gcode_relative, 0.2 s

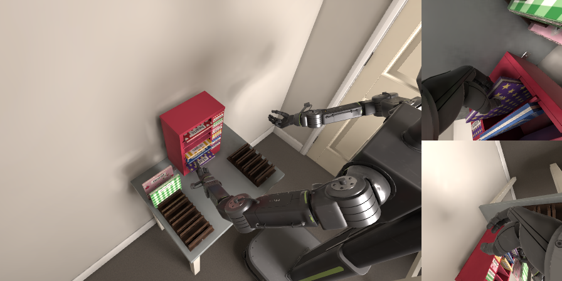R 525 -179 232, 89 42 14, 15 0 -99, 29, tips 13 18 105, 20 61 106, 5 60 105, -8 33 55, -18 32 50. L 622 236 64, 93 -34 10, -7 11 99, 8, tips 12 -25 104, 21 -44 106, 5 -46 105, -8 -33 51, -18 -32 46. Base. Camera 147 619 1076, 43 -42 -80, -67 -75 4

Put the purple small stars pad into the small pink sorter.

T2 G91 G1 X0.0 Y0.0 Z0.0 A0.0 B0.0 C0.0 S9.6
T2 M100 (thumb) -1.1 1.3 0.0
T2 M100 (index) -0.1 -3.5 0.0
T2 M100 (middle) 0.5 -3.4 0.0
T2 M100 (little) 0.7 0.0 -1.0
